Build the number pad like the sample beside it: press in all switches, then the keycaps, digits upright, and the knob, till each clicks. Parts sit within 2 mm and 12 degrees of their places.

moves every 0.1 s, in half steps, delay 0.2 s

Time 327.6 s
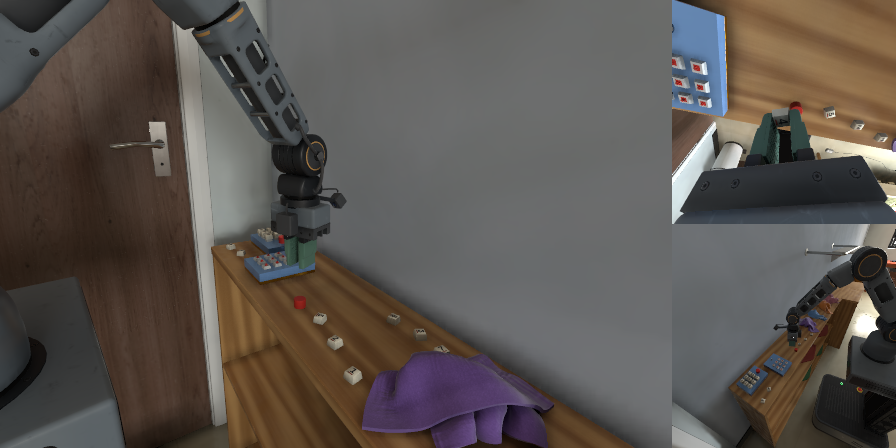C517 R481566398500600500589500455017e447456347

R446506582500416500500
R446510580502416500500
R449514577502420500500
R465518555500442500500
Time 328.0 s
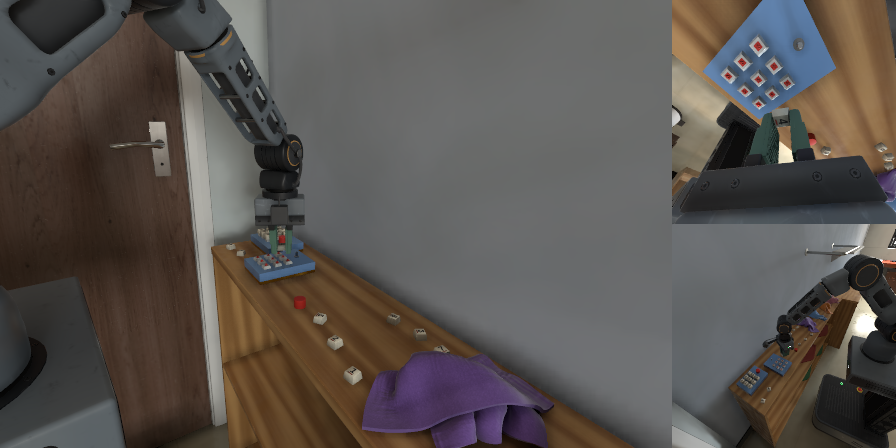C517 R469567416500600499598500519017e442461356

R480518534500466500500
R491510514502484500500
hold
hold
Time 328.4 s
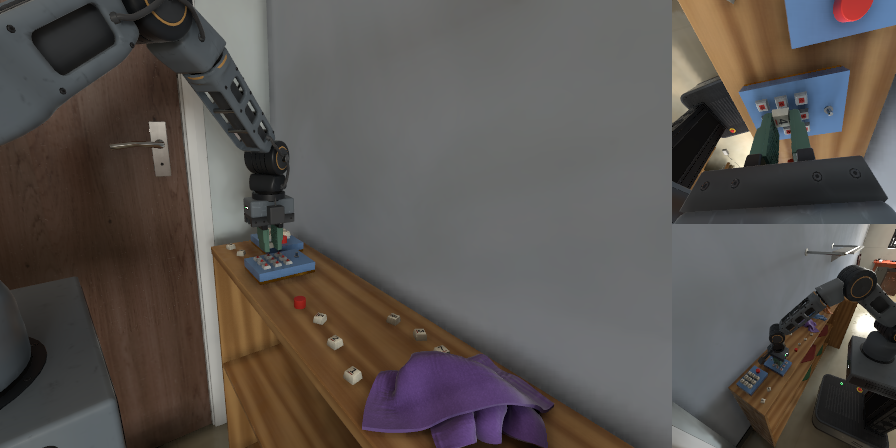C517 R462571427500600499584500554017e439468364

hold
hold
hold
R502508499
R502516499
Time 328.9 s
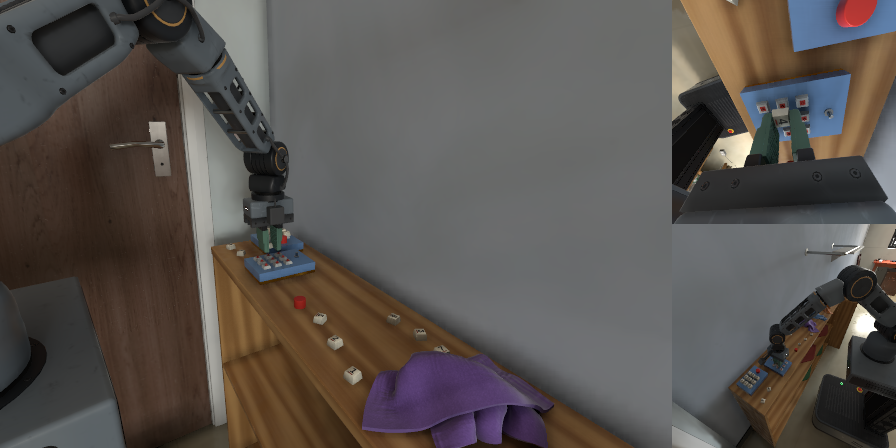C517 R462571427500600500584500555017e438468364

R500516500
R500510500
R500510500
R500510500
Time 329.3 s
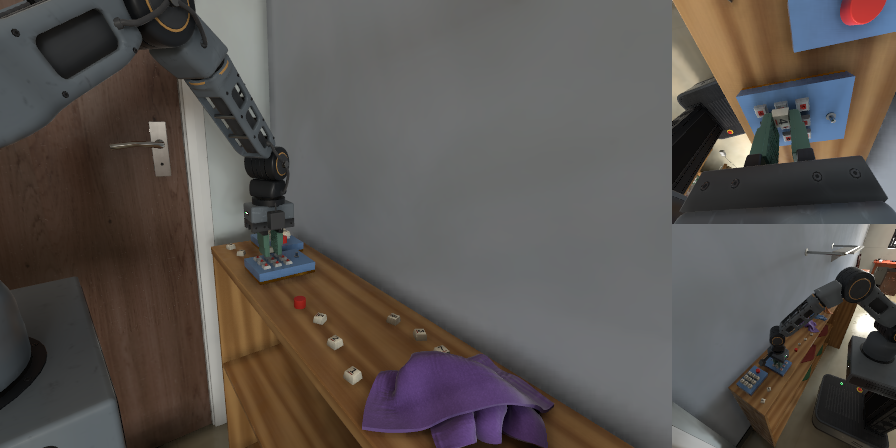C517 R462574427500600500584500555017e439469365

R500512500
R500514500
R500520498
R500526498
